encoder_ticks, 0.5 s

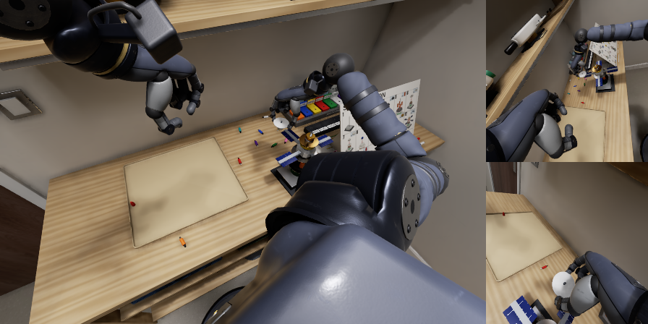R joints -38 51 62 110 83 -81 -11, 328 -545 258, -1 16 -99, 100 1 -1, 30, tips 15 15 124, 15 75 125, 6 45 63, -10 43 55, -22 42 51. L joints 106 -1 -72 98 91 -72 30, 339 -201 477, 0 -1 -100, -25 97 -1, 10, tips 18 -29 106, 18 -65 108, 7 -43 74, -10 -40 66, -21 -40 59. Torso joints 809. Base. Head -51 51. Camera 98 -59 695, 40 -49 -78, -78 -63 0
1616,2626,2757,3298,2992,1127,1917,30,15,15,124,15,75,125,6,45,63,-10,43,55,-22,42,51,3256,2035,1230,3168,3085,1234,2385,10,18,-29,106,18,-65,108,7,-43,74,-10,-40,66,-21,-40,59,809,0,0,2048,1470,2631

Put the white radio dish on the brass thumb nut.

1582,2588,2900,3237,3048,1007,1792,15,17,27,122,16,64,124,6,45,63,-11,44,55,-22,42,51,3256,2035,1230,3168,3085,1234,2385,10,18,-29,106,18,-65,108,7,-44,73,-10,-40,65,-22,-40,59,809,0,0,2048,1470,2631
